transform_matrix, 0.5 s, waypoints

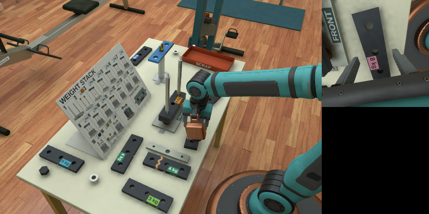R 378 238 49, 0 0 -100, -59 -81 0, 74. Base. Camera -282 630 914, 67 -24 -71, -34 -94 0
matrix: 0.811 -0.585 0.002 0.378 -0.585 -0.811 0.002 0.238 0.000 -0.003 -1.000 0.049; gripper: 0.074
base: 0.000 0.000 0.000

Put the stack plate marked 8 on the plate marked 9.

matrix: 0.814 -0.581 0.006 0.377 -0.581 -0.814 0.001 0.239 0.004 -0.005 -1.000 0.019
